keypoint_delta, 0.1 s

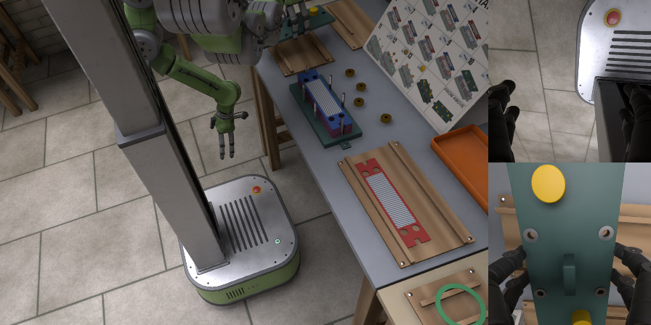R 47 713 1090, 0 100 -2, -38 2 92, 97, tips 18 -56 147, 18 56 147, -18 56 147, -18 -56 147. L -251 1076 954, -27 96 4, 28 12 -95, 126, tips 18 74 147, 18 -74 147, -18 -74 147, -18 74 147. Base. Camera 1601, -12 78 61, 99 15 0

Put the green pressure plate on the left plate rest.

R497522515488502513513500491t500549491i500430478m500430479r500571477 L500500500 B500500500
